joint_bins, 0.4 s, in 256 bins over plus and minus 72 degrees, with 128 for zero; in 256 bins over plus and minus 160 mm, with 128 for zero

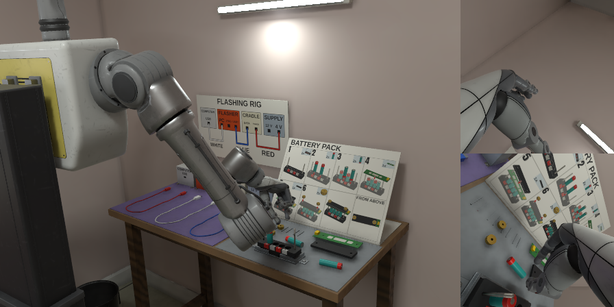R joints 11 33 -41 109 -13 -92 51, 529 -318 96, -8 -40 -91, 97 -23 1, 15, tips 15 29 134, 16 73 136, 6 47 80, -11 43 71. L joints -4 47 2 141 -28 -38 145, 514 351 608, 81 -56 17, -47 -80 -36, 104, tips 9 10 133, 25 -112 135, 7 -113 135, -11 -113 131. Torso joints 889. Base. Camera -581 -920 662, 79 56 -27, 56 -82 -6

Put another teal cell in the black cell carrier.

143 115 111 88 112 116 126 36 128 128 128 128 128 128 128 128 128 128 128 128 128 128 128 128 128 128 128 255 128 128 128 128 128 128 128 128 128 128 128 128 128 128 128 128
